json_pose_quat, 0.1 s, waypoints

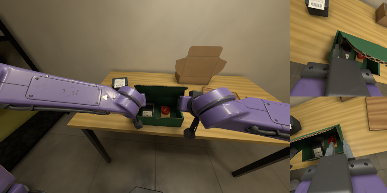R 454 -108 175, 76 3 -65, -1 -100 -6, 30. L 478 109 142, 76 8 -64, 19 -98 10, 2. Base. Head 9 40. Camera 134 12 461, 76 12 -64, 15 -99 0
{"right": {"position": [0.454, -0.108, 0.175], "rotation": [0.025, -0.908, 0.015, -0.419], "gripper": 0.030}, "left": {"position": [0.478, 0.109, 0.142], "rotation": [0.005, 0.900, 0.105, 0.423], "gripper": 0.002}, "base": [0.000, 0.000, 0.000], "head": [0.155, 0.696]}

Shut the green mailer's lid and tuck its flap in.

{"right": {"position": [0.419, -0.083, 0.215], "rotation": [0.021, -0.912, 0.000, -0.410]}, "left": {"position": [0.478, 0.110, 0.142], "rotation": [0.006, 0.903, 0.108, 0.416], "gripper": 0.000}}
